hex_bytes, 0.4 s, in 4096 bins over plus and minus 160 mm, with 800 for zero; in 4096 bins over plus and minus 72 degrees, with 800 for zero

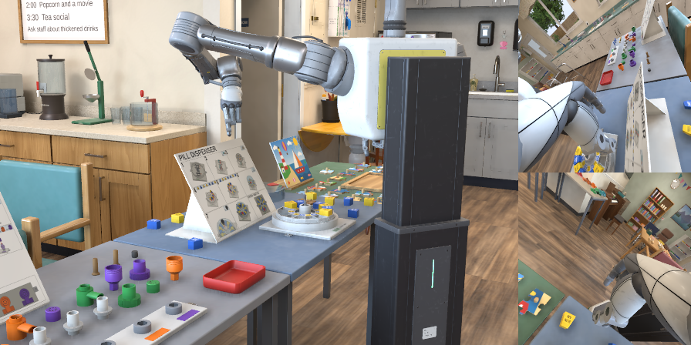R 439 397 2365, 0 100 0, 92 0 -40, 35, tips 13 15 134, 16 86 135, 7 47 80, -11 43 71. L -100 281 2126, 1 100 0, -10 0 99, 36, tips 13 -15 134, 16 -86 136, 7 -47 80, -11 -43 71. Base. Camera 600, 0 20 98, 100 0 0

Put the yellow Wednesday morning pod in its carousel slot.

7FC7FE7FE800800800A8C800800800800800800800800800800800800D988FE86080580753EA7D800800800800800800800800800800800800800800800
